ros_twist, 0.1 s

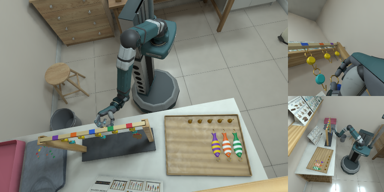R -10 -699 1081, 44 -90 5, -83 -38 41, 9, tips 17 29 107, 18 62 108, 6 44 67. Base. Camera 331 -766 1908, -23 34 -91, 93 35 -10

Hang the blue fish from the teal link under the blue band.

twist: {linear: {x: -0.001, y: -0.017, z: 0.002}, angular: {x: 0.00, y: -0.09, z: 0.09}}
gripper: {position: 0.006}
thumb: {thumb_x: 0.000, thumb_y: 0.000, thumb_z: 0.000}
index: {index_x: 0.000, index_y: 0.000, index_z: 0.000}
middle: {middle_x: 0.000, middle_y: 0.000, middle_z: 0.000}
cmd_vel: {linear: {x: 0.000, y: 0.000}, angular: {z: 0.00}}
